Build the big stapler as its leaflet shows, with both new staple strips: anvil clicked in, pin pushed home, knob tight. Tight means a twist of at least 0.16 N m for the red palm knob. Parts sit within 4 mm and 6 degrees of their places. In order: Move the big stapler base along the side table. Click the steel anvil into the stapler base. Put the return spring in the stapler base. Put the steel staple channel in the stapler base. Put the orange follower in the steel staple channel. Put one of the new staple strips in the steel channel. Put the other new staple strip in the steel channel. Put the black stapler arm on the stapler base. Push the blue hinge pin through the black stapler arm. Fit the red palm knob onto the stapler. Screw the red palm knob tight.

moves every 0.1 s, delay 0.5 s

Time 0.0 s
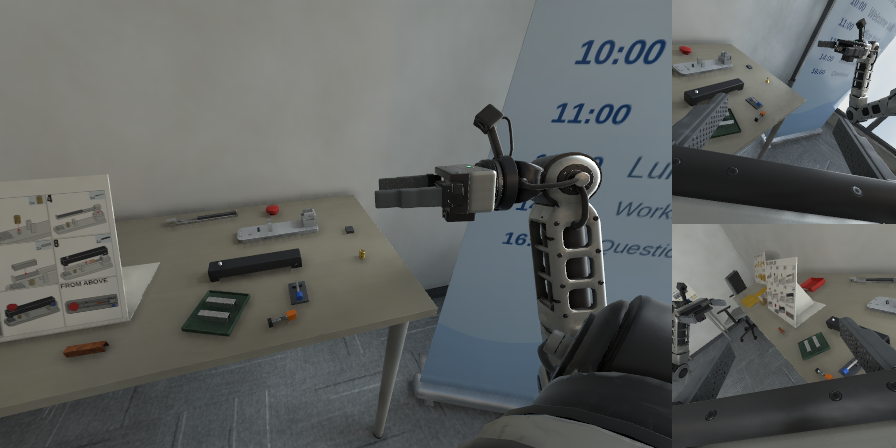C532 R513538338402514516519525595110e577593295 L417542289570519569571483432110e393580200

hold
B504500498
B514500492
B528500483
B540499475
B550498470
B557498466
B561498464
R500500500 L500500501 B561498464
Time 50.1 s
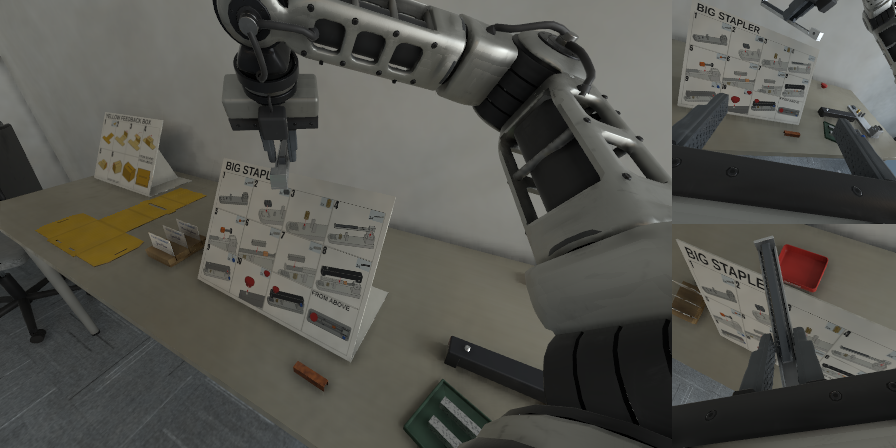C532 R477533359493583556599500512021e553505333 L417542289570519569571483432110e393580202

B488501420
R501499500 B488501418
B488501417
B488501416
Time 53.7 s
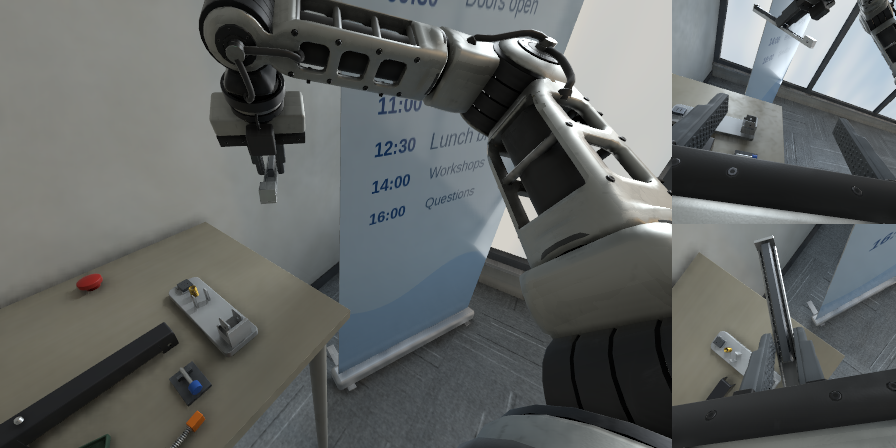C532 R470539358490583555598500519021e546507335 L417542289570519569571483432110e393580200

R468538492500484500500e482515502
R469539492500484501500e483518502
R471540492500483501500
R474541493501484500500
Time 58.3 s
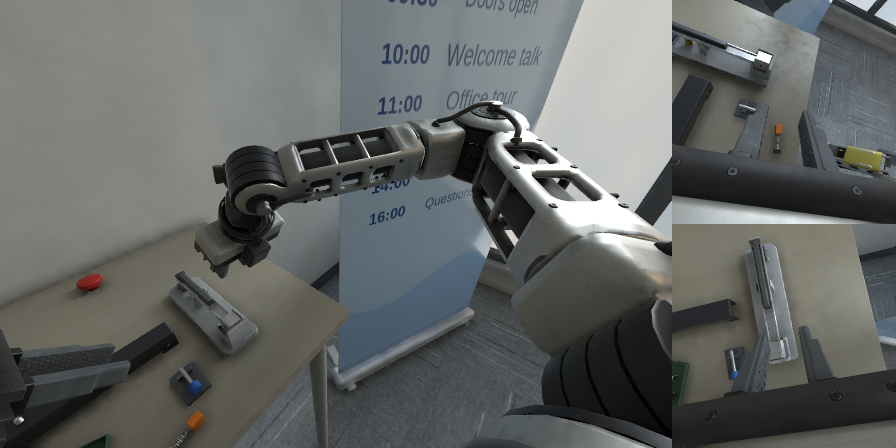C532 R456574339459585532562500578032e546523340 L438574296546567558584490446033e391576206

R516518494 L504527501495499506500
R505512498 L502516500497499503500
L501505500
R500500500
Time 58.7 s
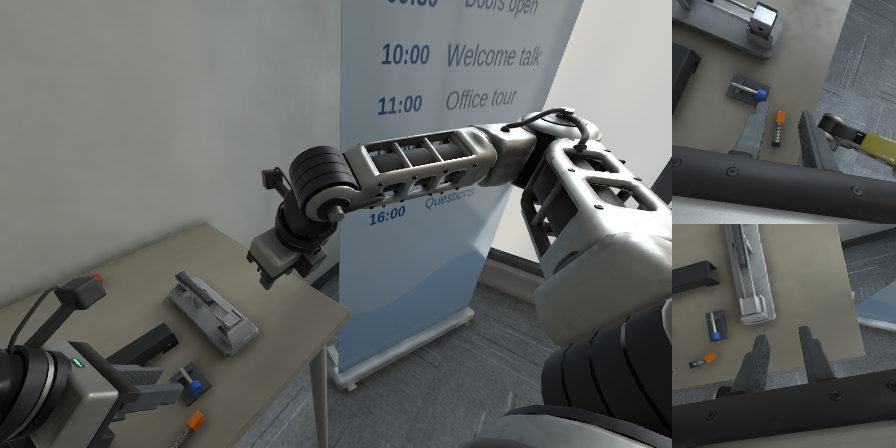C532 R478576332461587531562500579032e568525335 L446592298526587543588498452033e395577221

hold
hold
hold
L500510500
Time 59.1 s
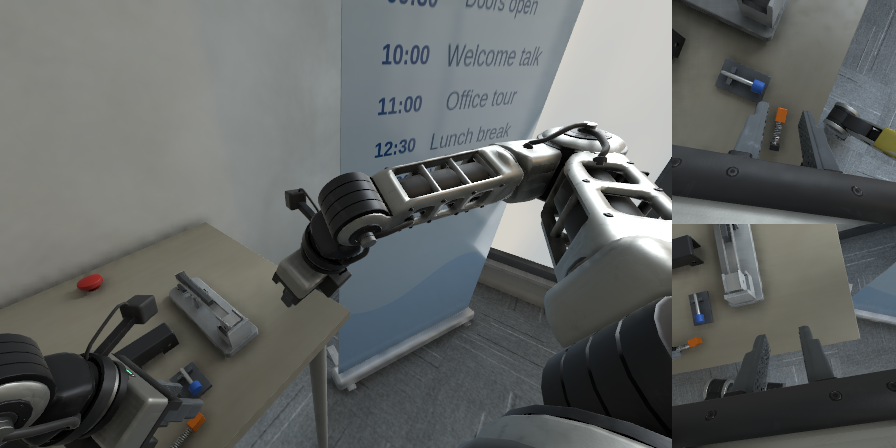C532 R482581330462588530562500579032e572528334 L447599298520590539589500454033e397578223

L501519499
L501522499e505512491
L500520500
L500517500
L500515500
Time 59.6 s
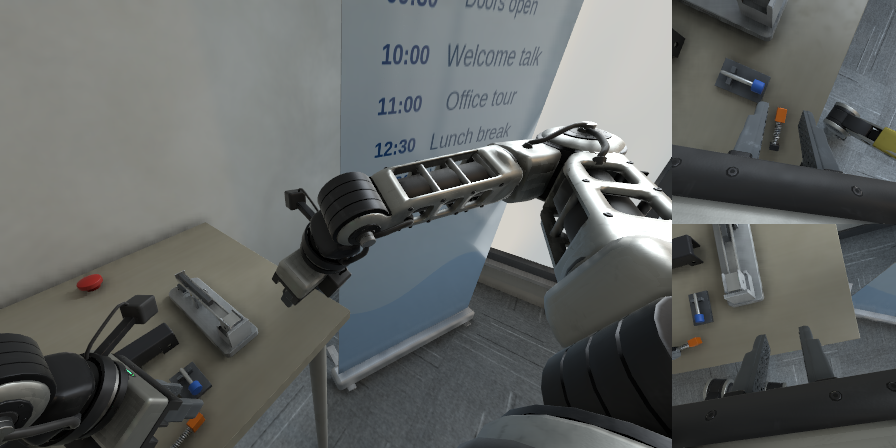C532 R482580330462588530562500578032e571528334 L447599298520590539589500454033e397578223

L500509500
hold
hold
L500500500500501499474
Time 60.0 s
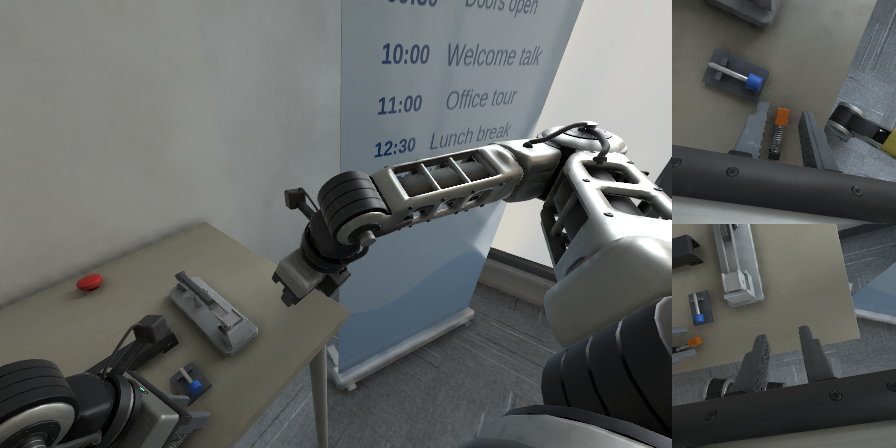C532 R482580330462588530562500578032e571527334 L447608298520590539589500454033e399582220

hold
L500500500500500500500
hold
hold
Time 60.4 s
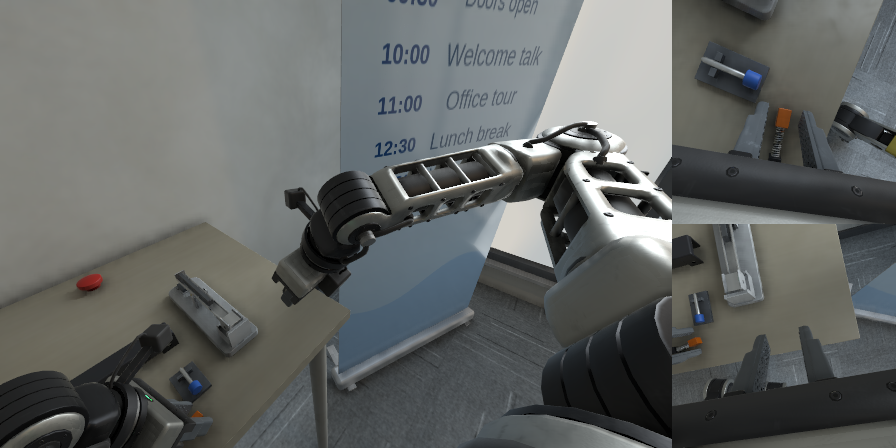C532 R482580330462588530562500578032e571527334 L447611298520590539589500454033e400583218

hold
L500487501500498500500
L499475502500495500500
L498471505500490500500
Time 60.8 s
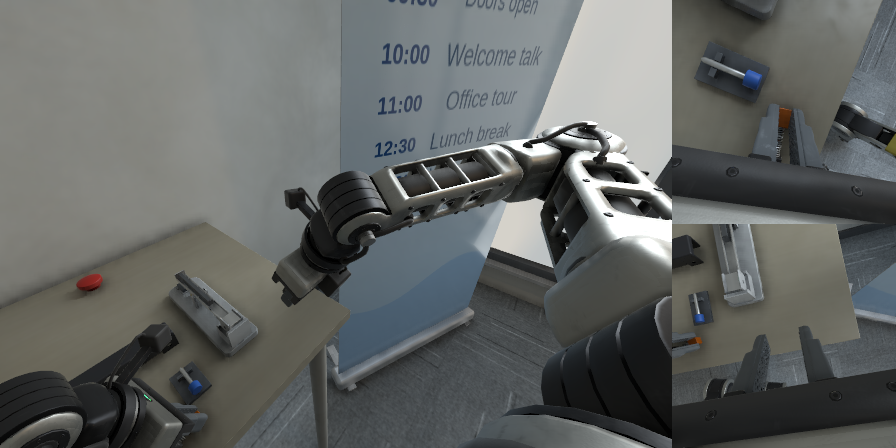C532 R482580330462588530562500578032e571527334 L447611298521590539588500453012e400583218

L497474508500484500500
L497477513500481500500
L497479516500481500500
L495483519500481500500
L495486521500481500500e507489524
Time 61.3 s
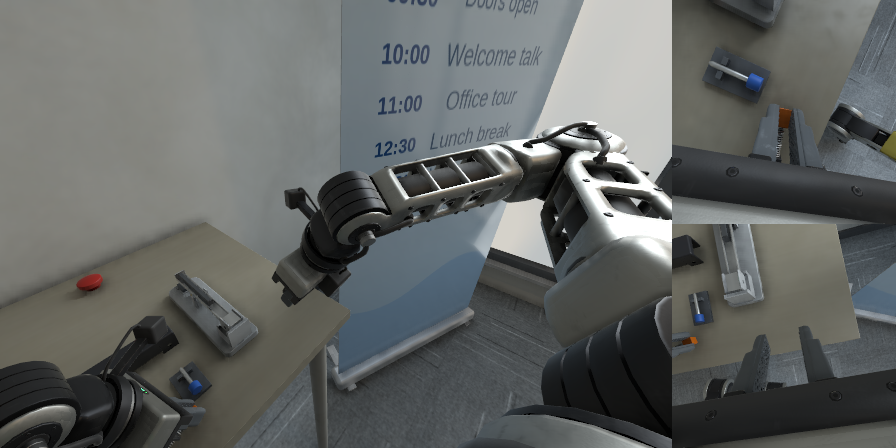C532 R482580330462588530562500578032e571527334 L447606298519590539590500456012e399582220

L495489523500481500500e502480524
L495490524500481500500e499474524
L495492524500481500500e500473523
L495494524500481500500e504477522
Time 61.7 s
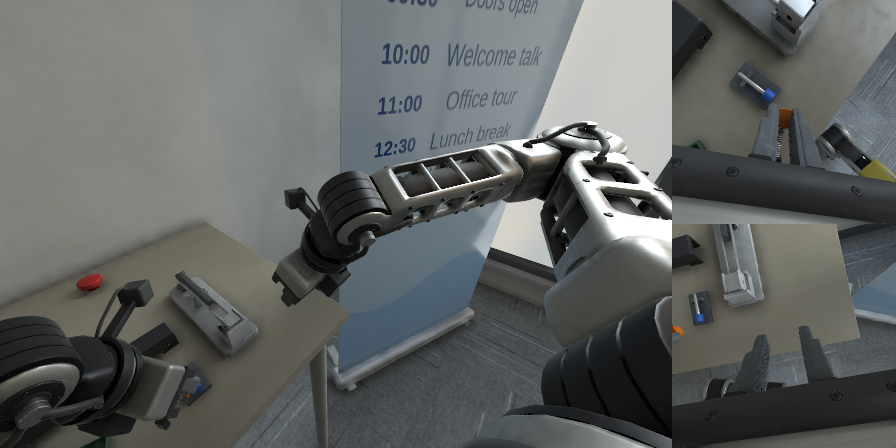C532 R482580330462588530562500578032e571527334 L446596303509590543598500481012e401579229

L495495524501481500500e507478521
L495496524501481500500e511481521
L495497524500481500500e514484521
R500501500499500500500 L495498524500481500500e515482521
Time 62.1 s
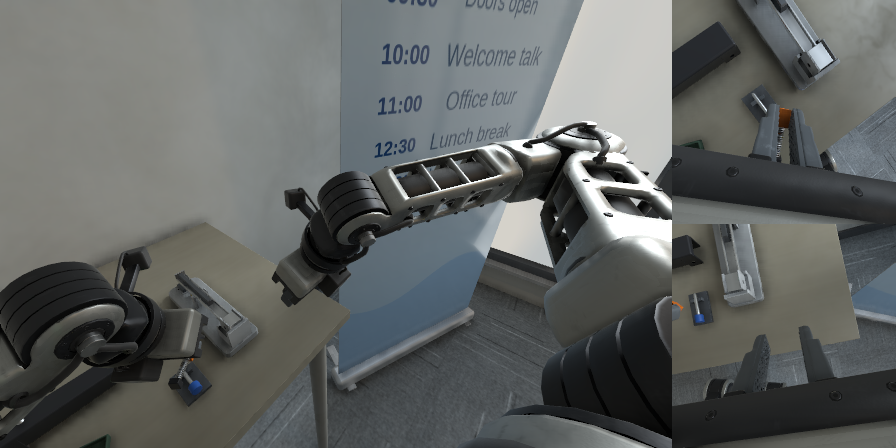C532 R482580330462588530562500578032e571527334 L443590313496590543599500510012e403571240

L495499524501481500500e517483520
L495500524501482500500
L496503523500482500500
L496507522500482500500e522485517
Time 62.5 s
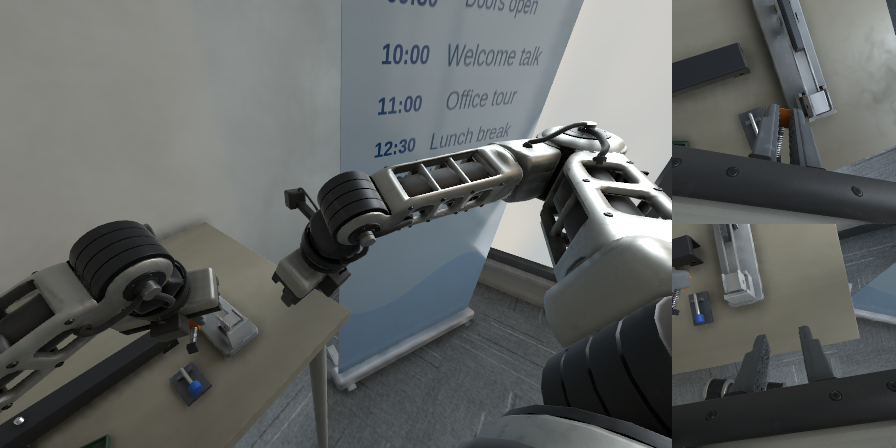C532 R482580330462588530562499578032e571527334 L441588324483590541592500538012e406562249

L497512518500486500500
L497514513501492500500
L499511506501497500500
hold
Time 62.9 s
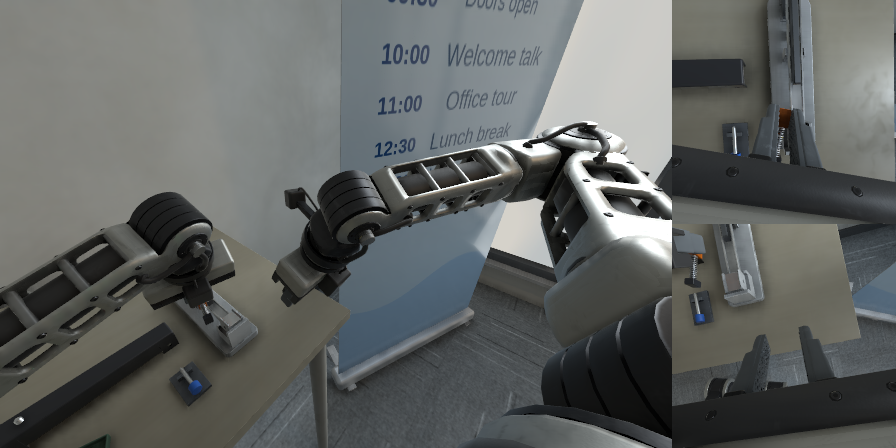C532 R482580330462588530562500578032e571527334 L439588334473590534578500563012e414555258

hold
hold
L500505499499500500500
L500510499
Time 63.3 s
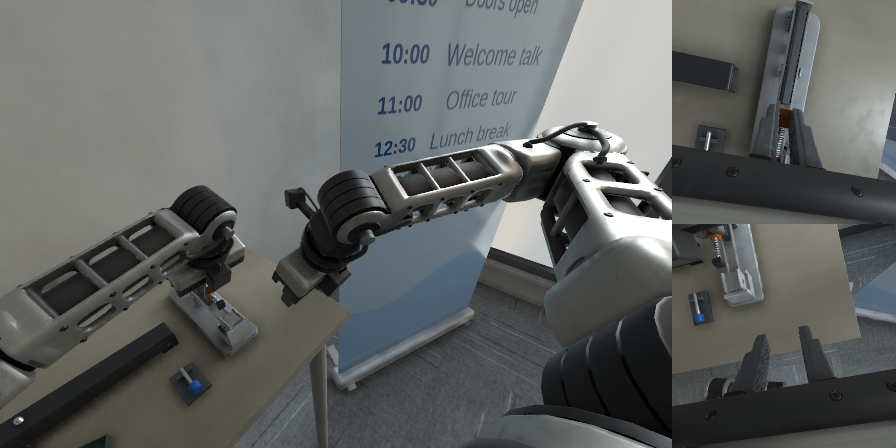C532 R482580330462588529562500578032e571527334 L437593343466590528562500578012e423552264

L500511500
L500509500
L501509500
L500509500
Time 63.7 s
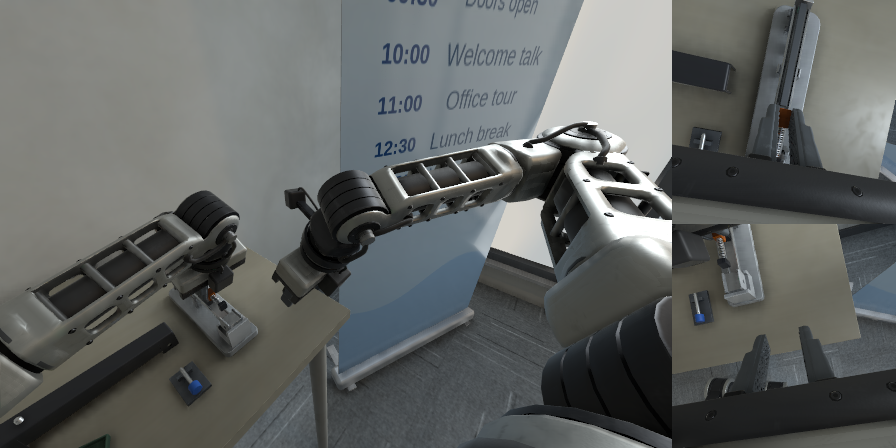C532 R482580330462588529562500578032e572527334 L437594343466590528562499578012e423552264

L501507499
L501505499
hold
hold
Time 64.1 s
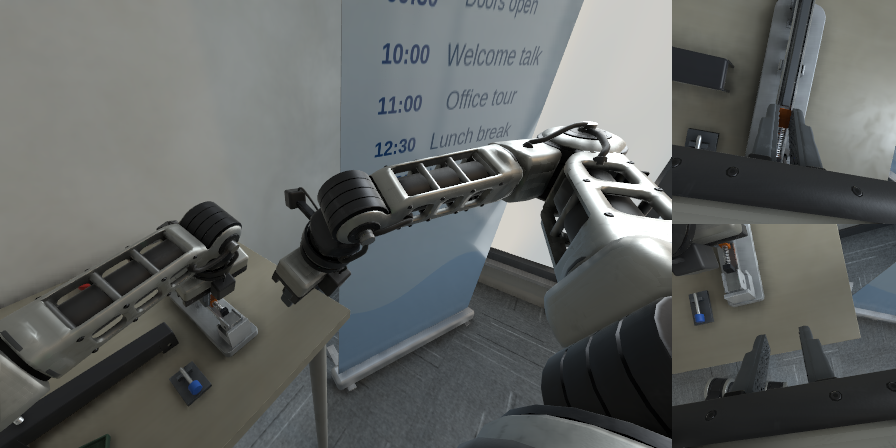C532 R482580330462588529562500578032e572527334 L437598343466590527562500578012e423554264

L500501500499500500511
hold
L500501500
hold
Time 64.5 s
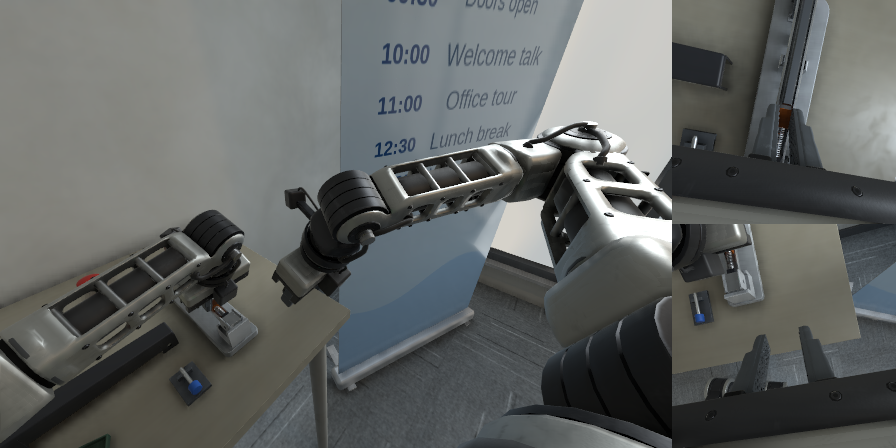C532 R482580330462588529562500578032e572527334 L438601342466590527562500578012e424555263

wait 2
R503499510500499500500 L500488500
R505500522500498500500 L500475500500500500503
R503504533500494500500 L499461498
R498509538500489500500 L498452496
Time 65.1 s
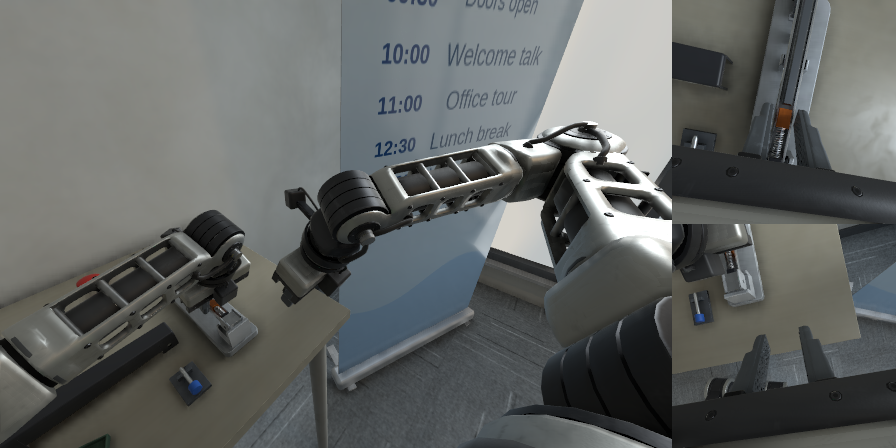C532 R482580330462588529562500578032e572527334 L438601342466590526562501578023e424555263

R487514528500487500500 L496447493501500500500e489470500
R476516512500488500500 L495447490501500500504e488467499
R465515494501486500500e470497514 L493448485e485467495
R459514480501484501500e463497514 L491450481500500501500e483461492
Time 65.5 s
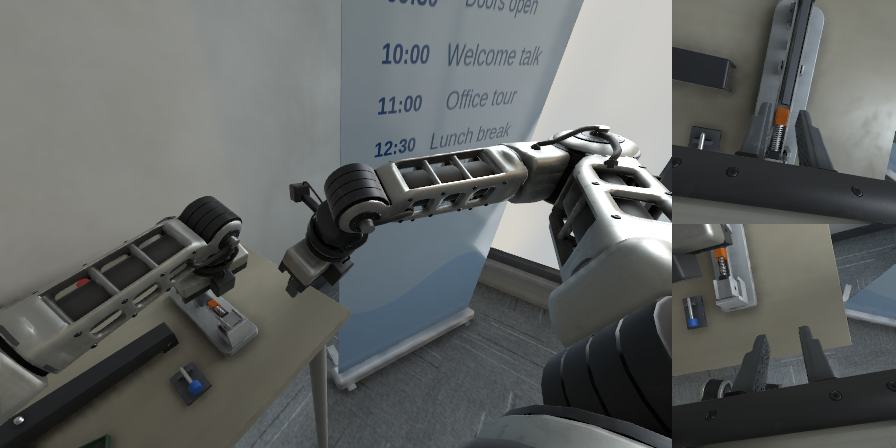C532 R483580336462588528560500580032e574528332 L438594342466590527562501578026e423553264

R458510471500484501500 L489452476e479454484
R459508466500484501500 L487455471500499501503e477454478
R460506464500483501500 L484459467e477457473
R462504463500483501500 L483463464500500500500e477457467
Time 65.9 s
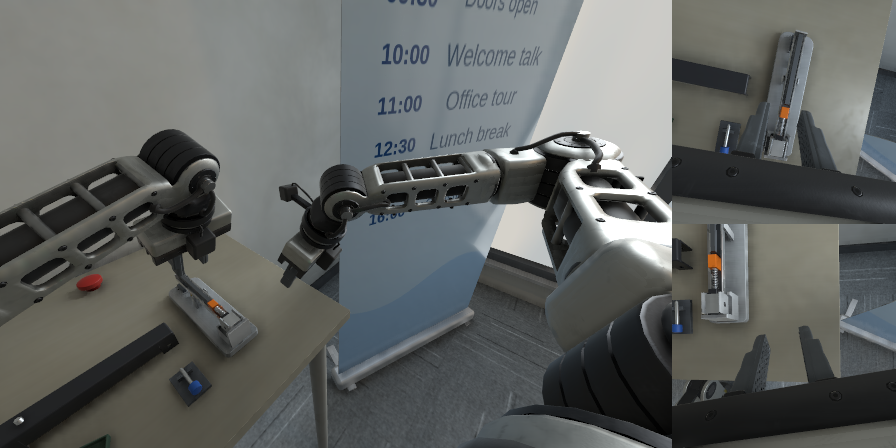C532 R476587346457588521544500590032e572530334 L436571339466590528562500578030e419541264

R463502462500484501500 L482468461e478459461
R463501461500484502500 L481470458500500500500e480463457
R464501461500483502500 L479473456e481469454
R464500461500483502500 L479476455500500500503e482476453
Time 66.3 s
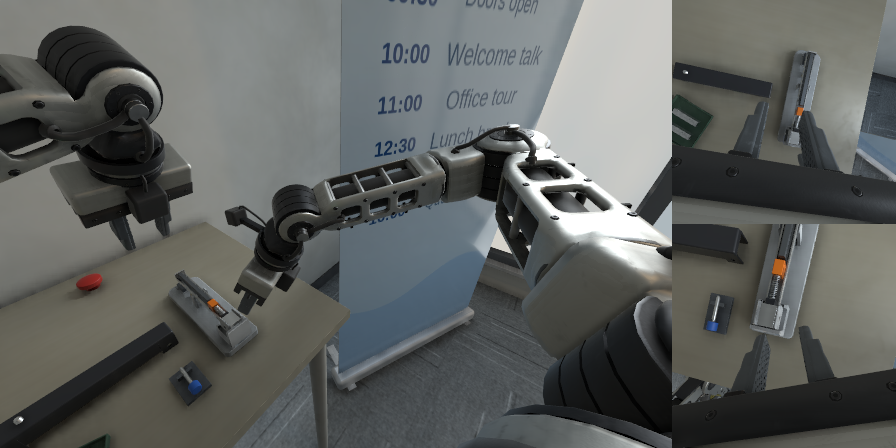C532 R457591333453588510520500598032e555529339 L431550327464589528562500578033e410522257

R465500460499483503500 L479480454e483485454
R466500459499484503500 L478482453500500501500e486488451
R466500460499484503500 L477485453e487494450
R466500459499484503500 L477488452e486503452
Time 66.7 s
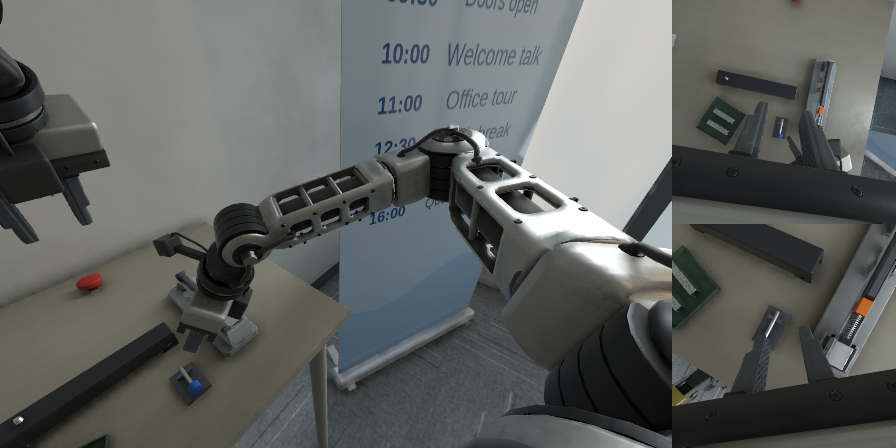C532 R441592316450587498495500600032e537530341 L423536310464589529562500578033e400504241

R467502460499485503500 L478496453e486510454
R470504463499487502500 L480504457
R478508473499492501500 L486512470
R487510484500497501500 L493516485
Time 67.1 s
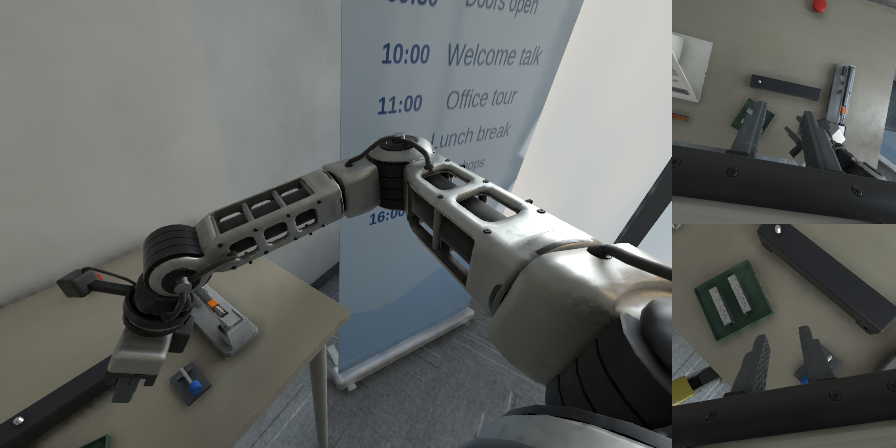C532 R426592299450585484470500595032e520531338 L413527290463588530562500578036e393496219

R495508493 L498512496
hold
hold
L500500500
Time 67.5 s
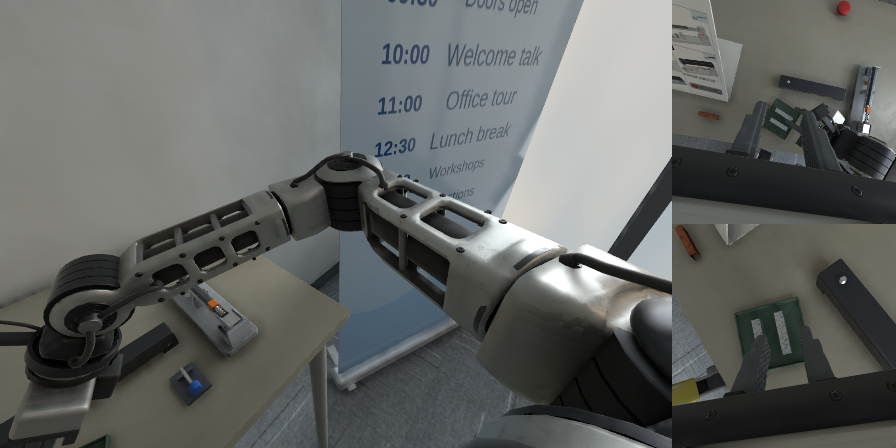C532 R412594282452583472451501587032e503535331 L405526270463588530562500578036e387500199

R500501501
R500509500
R500519500
R500523500
R500523501
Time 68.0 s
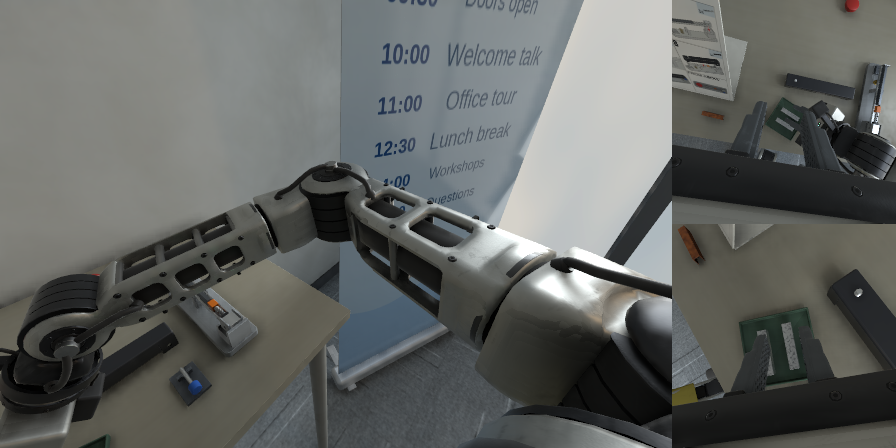C532 R410596279452583472450500587032e499538328 L403530268463588530562500578036e385504195

R500520500
R500516500
R500509500
R500503500
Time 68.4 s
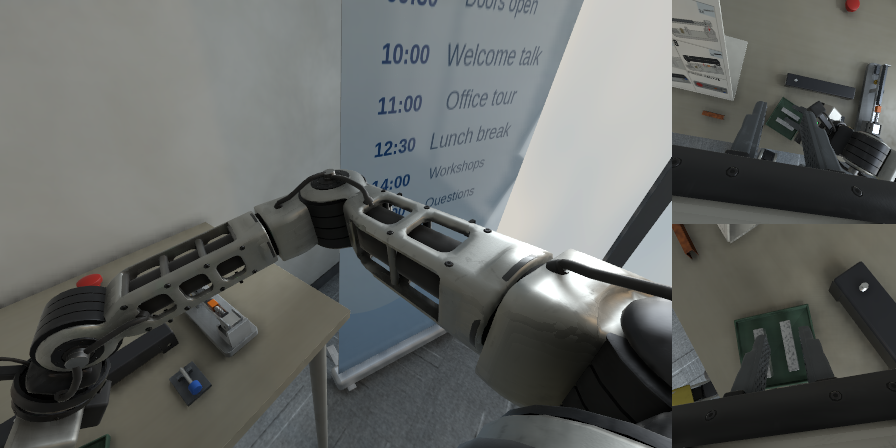C532 R410602279452583472450500587032e498540328 L403530268463588529562500578036e385504195

hold
hold
R500500500500500500476
hold
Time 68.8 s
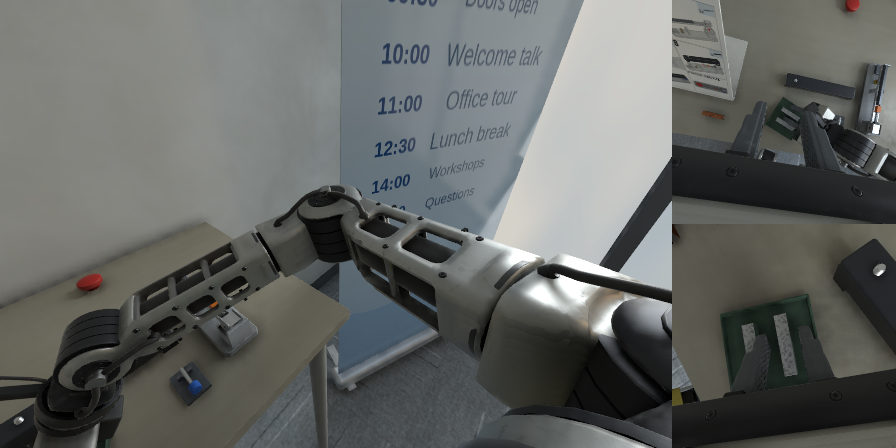C532 R410609279452583472450500587032e498545327 L403530268463588529562500578036e385504195

hold
hold
hold
R500500500500500500495
hold
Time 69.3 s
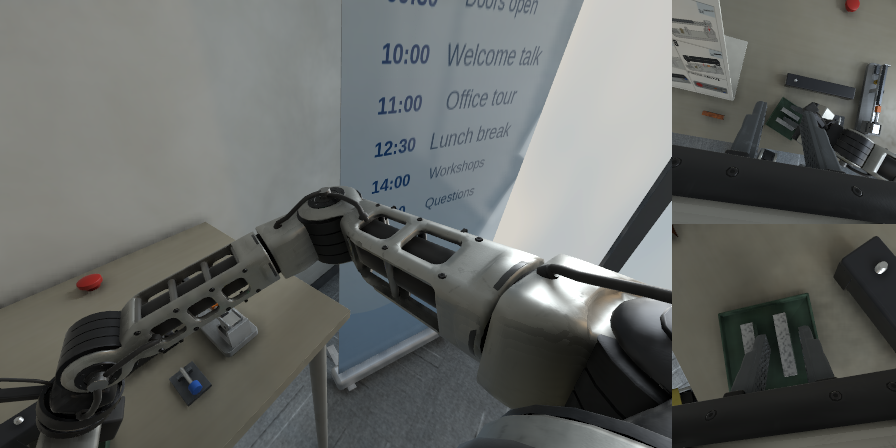C532 R410610279452583472450500587030e498545327 L403530268463588529562500578036e385504195

hold
R500487501500501500500
R500474502500503500500
R501465509500509500500
R504463518500515500500
R506466527500518500500e514472509
R508473532500519500500e518477510
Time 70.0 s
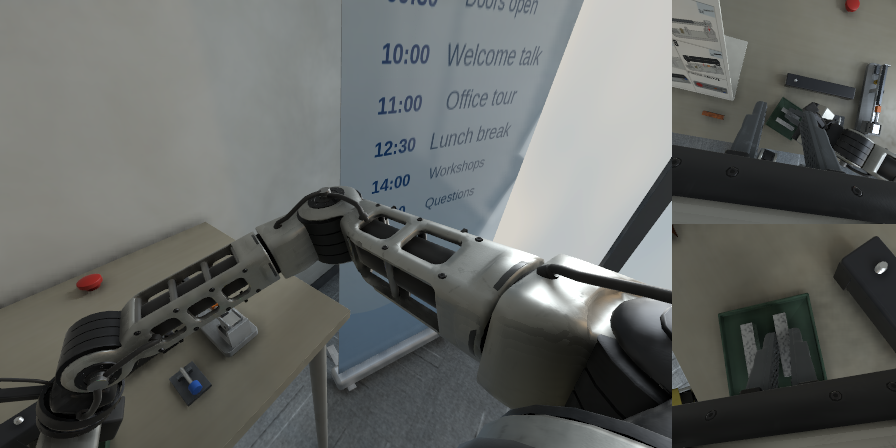C532 R410608279451583472450500587012e498544327 L403530268463588529562500578036e385504195

R509480537500519500500e520485510
R510485540500519500500e520488509
R511489541500519499500
R512492542500519499500
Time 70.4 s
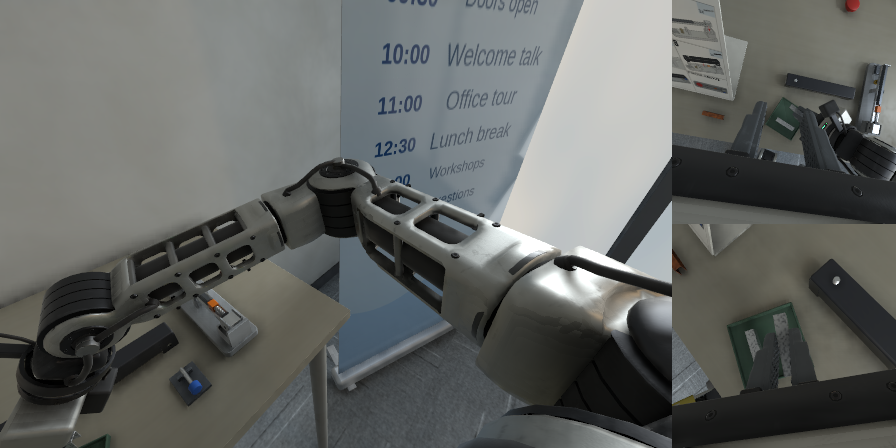C532 R411592287447583482468500595012e502534331 L403530268463588529562500578036e385504195

R512495543500519500500
R512496543500519500500
R512498543500519500500
R513500543501519500500
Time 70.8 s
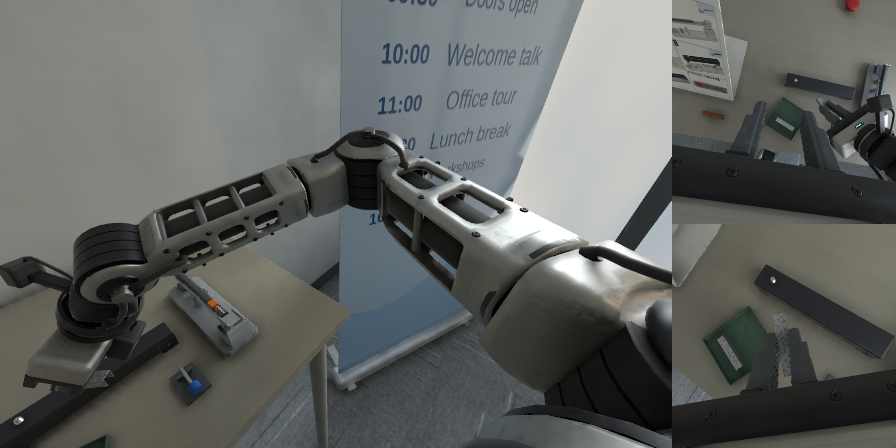C532 R416585304444583498497500600012e511528335 L403530268463588529562500578036e385504195

R513502543501519500500
R513504543500519500500e508498502
R513510541500519500500
R512514538500518500500
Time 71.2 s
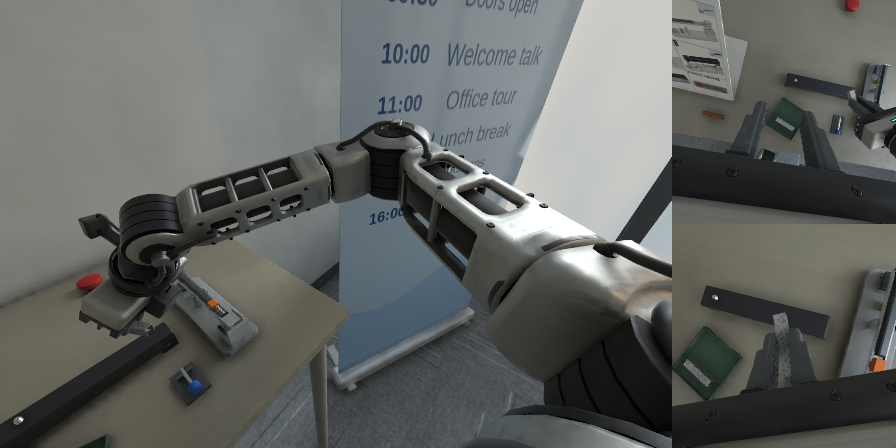C532 R420583320445583512522501598012e517527337 L403530268463588529562500578036e385504195

R509519528500512499500
R505520516500506500500
R502514506
R501505502501501500500
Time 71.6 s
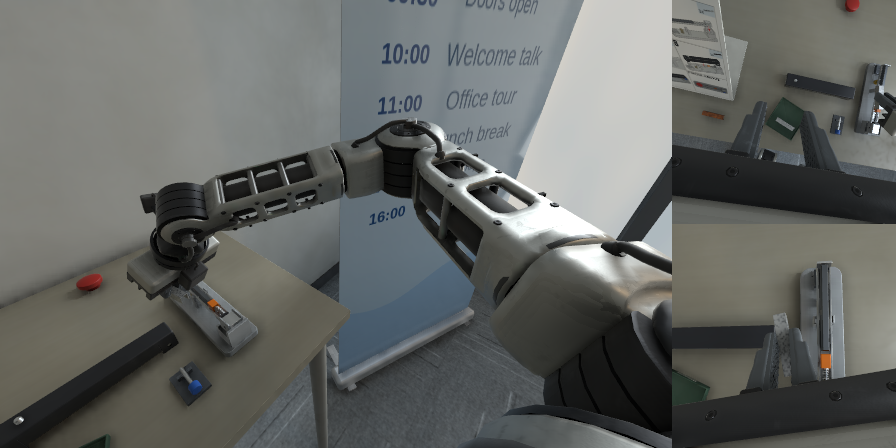C532 R426585339451583527549500587012e522527338 L403530268463588529562500578036e385504195

hold
hold
hold
hold
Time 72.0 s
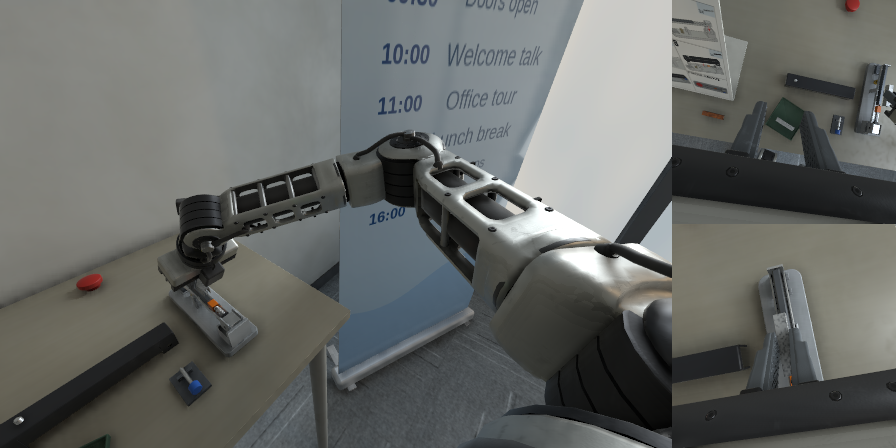C532 R429593349456583534562501578012e523531339 L403530268463588529562500578036e385504195

R498505500
R497509501
R498511501
R499509501
R500508500
R500508500
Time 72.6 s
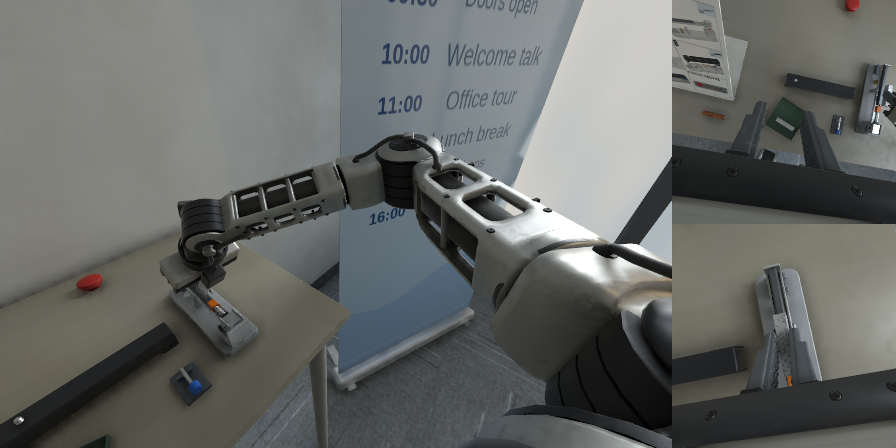C532 R430593349456583535562500578012e523531339 L403530268463588529562500578036e385504195

R501507500
R501505500
R501503499
hold
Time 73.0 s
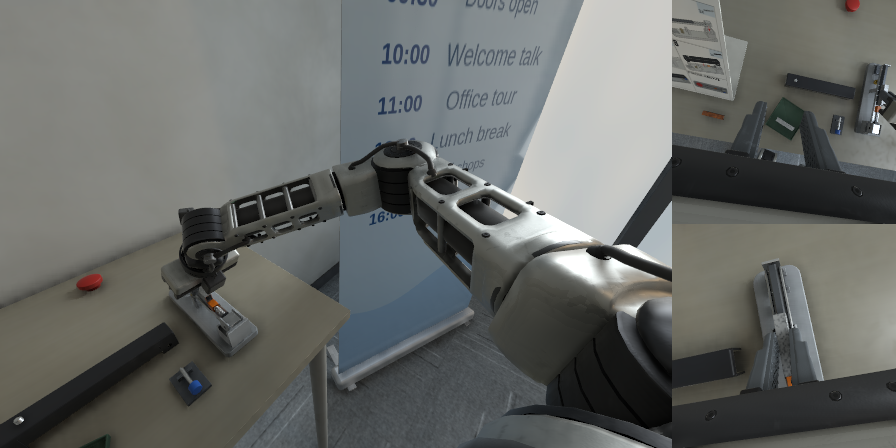C532 R429597350456583535562500578012e522534339 L403530268463588529562500578036e385504195

hold
hold
R501501500500500500511
hold
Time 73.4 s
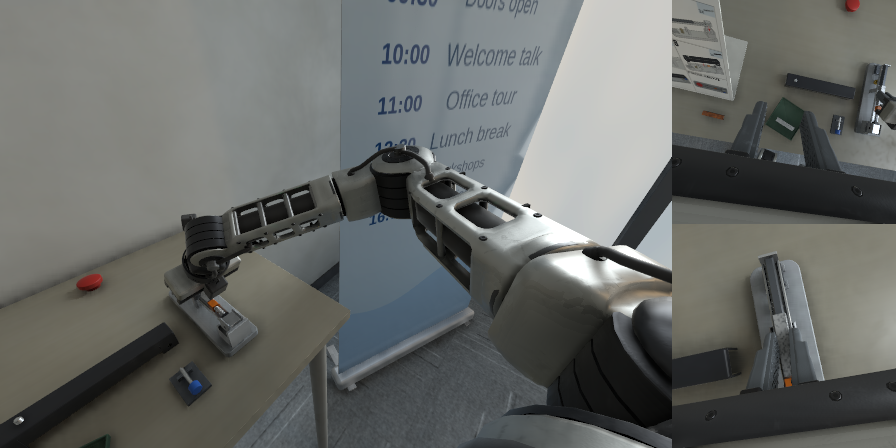C532 R429600350456583535562500578012e522535339 L403530268463588529562500578036e385504195

hold
hold
hold
hold
R500489500500499500500
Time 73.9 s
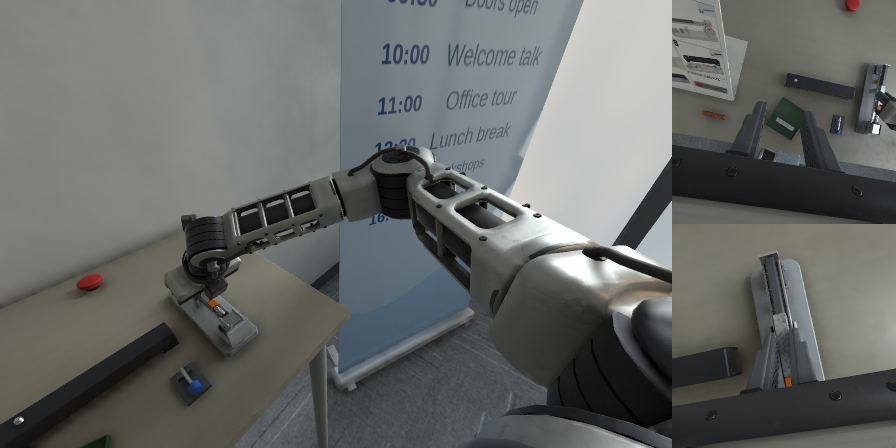C532 R429600349456583535562500578024e522535339 L403531268463588529562500578036e385504195

R499478498500498500503
R497470489500494500500e503482500
R495470479500489500500
R493475470500485500500
R493483464499483500503
R492489461499482500500
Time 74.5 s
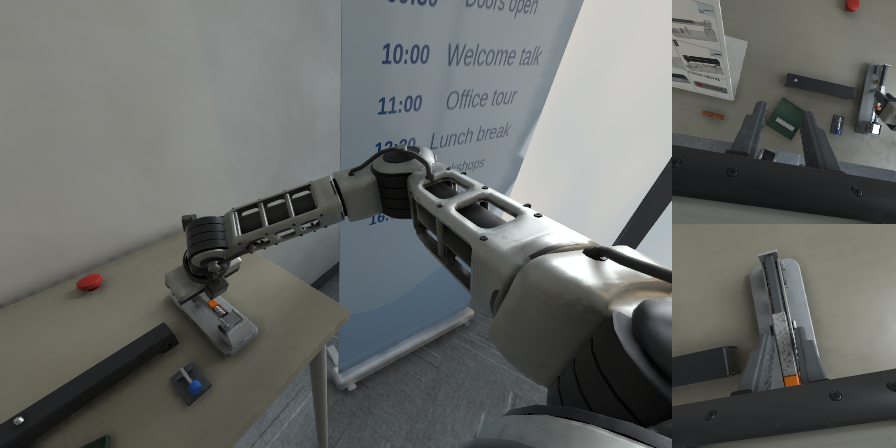C532 R429599349456583535562500579023e523535339 L403530268463588529562500578036e385504195

R491493459500482500500
R491495458500482500500
R492497458500482500500e488496496
R492499459500482500500
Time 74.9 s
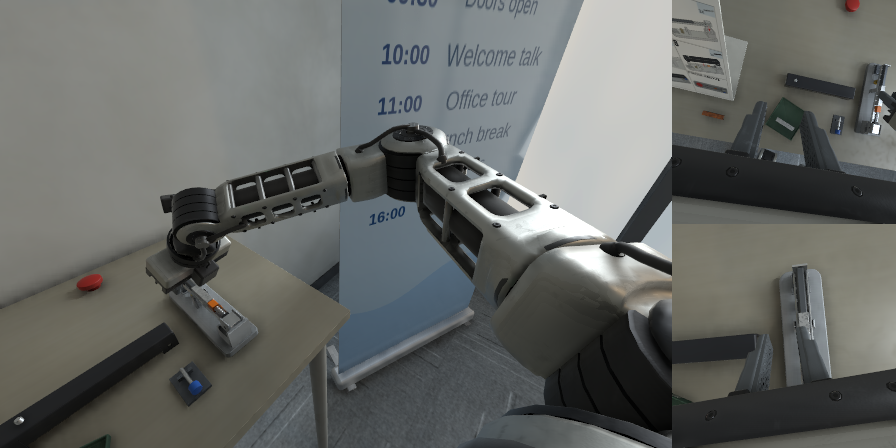C532 R427586339450583526547500588029e524527339 L403531268463588529562500578036e385504195

R492500458500482500503
R493502458499483500500
R493503458499483500500
R493504458500482500500
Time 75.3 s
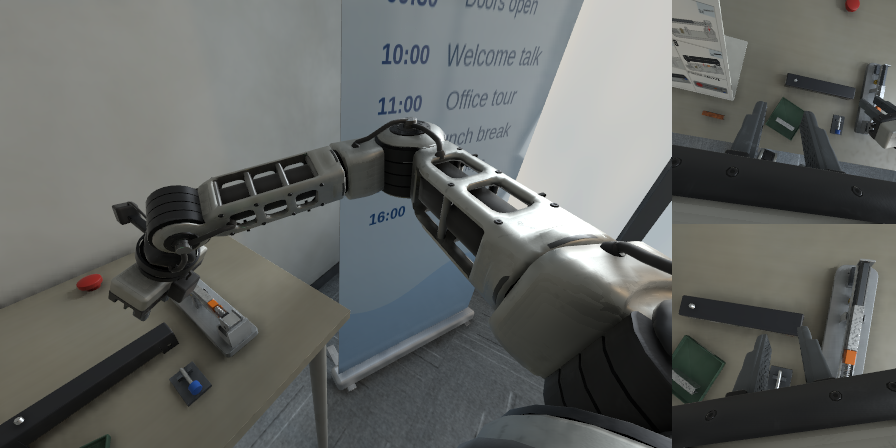C532 R423583321445583512521500598029e520526338 L403531268463588529562500578036e385504195

R493505459500482500500
R494507459500482500500
R494510460500483500500
R494515462500483500500e480508490
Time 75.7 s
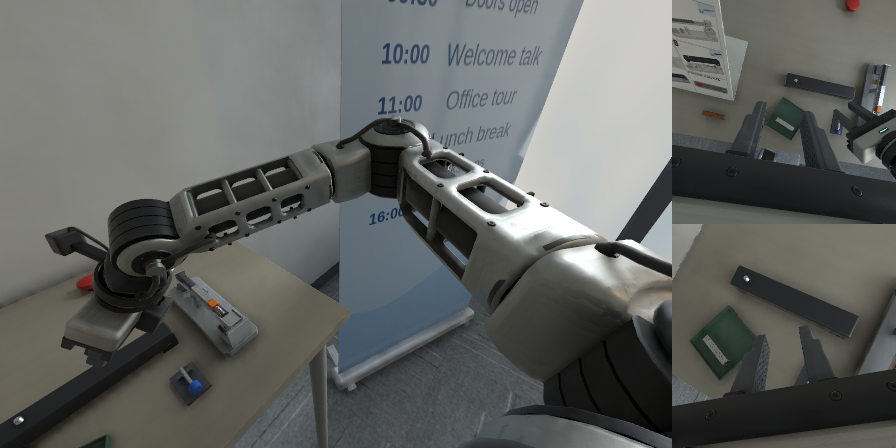C532 R420583305444583499498500600032e516526336 L403530268463588529562500578036e385504195

R494519466499484500500
R497521476499490500500
R499520487500495500500
R499513495
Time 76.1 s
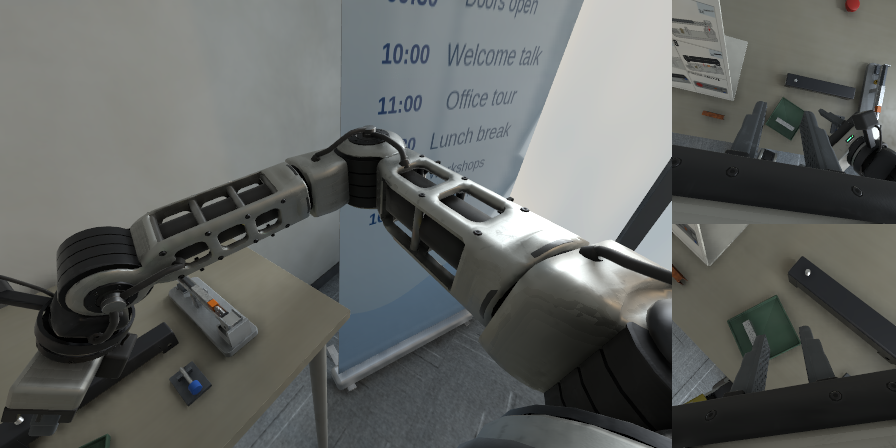C532 R417585285447583482468500595032e505530332 L403530268463588529562500578036e385504195

hold
hold
hold
hold
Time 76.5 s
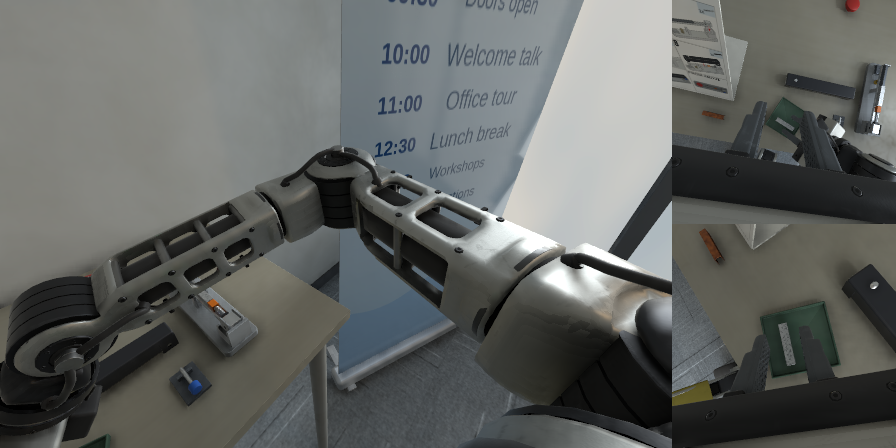C532 R415593273451583472451500587032e500534329 L403530268463588529562500578036e385504195

R500510501
R500520501
R501524500
R500522500
R500519500
